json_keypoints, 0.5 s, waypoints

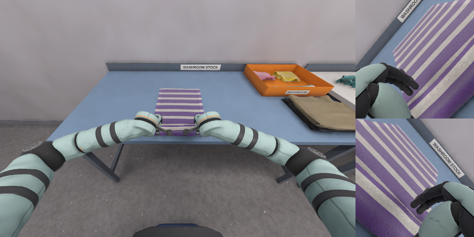R 560 -94 840, 12 0 -99, 99 -2 12, 55, tips 13 5 105, 18 73 106, 3 73 105. L 560 90 841, 13 0 -99, -99 2 -13, 55, tips 13 -5 104, 18 -73 105, 4 -73 105. Base. Head 0 34. Camera 191 0 1296, 69 0 -72, 0 -100 0
{"right": {"points": [545.5, -93.9, 959.5, 523.1, -92.9, 835.8, 597.6, -94.3, 845.1], "thumb": [12.7, 5.5, 104.5], "index": [18.0, 73.0, 105.6], "middle": [3.3, 73.4, 105.5]}, "left": {"points": [545.1, 90.7, 960.1, 522.8, 91.4, 836.3, 597.6, 89.6, 845.8], "thumb": [12.6, -5.1, 104.1], "index": [17.7, -73.2, 105.2], "middle": [3.5, -72.9, 104.8]}, "base": [0.0, 0.0, 0.000], "head": [0.000, 0.599]}

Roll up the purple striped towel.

{"right": {"points": [545.5, -94.0, 936.4, 522.8, -93.0, 812.6, 597.8, -94.3, 822.0], "thumb": [12.8, 5.4, 104.5], "index": [18.2, 73.6, 105.8]}, "left": {"points": [545.6, 89.7, 937.3, 523.3, 90.2, 813.5, 598.0, 88.4, 822.9], "thumb": [12.7, -5.2, 104.1], "index": [17.7, -74.1, 104.7], "middle": [3.9, -73.0, 104.6]}, "base": [0.1, 0.0, 0.000], "head": [0.000, 0.597]}
